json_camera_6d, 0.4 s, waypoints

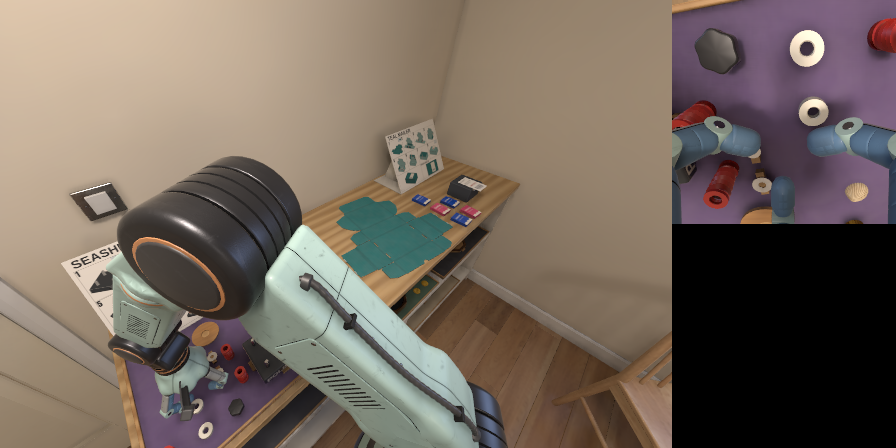R -308 372 573, 1 77 64, -100 3 -3, 38, tips 0 -27 132, 23 13 132, -24 13 132. Base. Camera 1570, 0 -77 -64
{"arm": {"position": [-0.308, 0.372, 0.573], "rotation": [0.043, 0.639, -0.768, -0.999, 0.033, -0.028], "gripper": 0.038, "thumb": [0.000, -0.027, 0.132], "index": [0.023, 0.013, 0.132], "middle": [-0.024, 0.013, 0.132]}, "base": [0.000, 0.000, 0.000]}

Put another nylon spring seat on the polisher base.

{"arm": {"position": [-0.327, 0.400, 0.567], "rotation": [0.025, 0.633, -0.774, -1.000, 0.018, -0.018], "gripper": 0.038, "thumb": [0.000, -0.028, 0.132], "index": [0.023, 0.013, 0.132], "middle": [-0.024, 0.013, 0.132]}, "base": [0.000, 0.000, 0.000]}
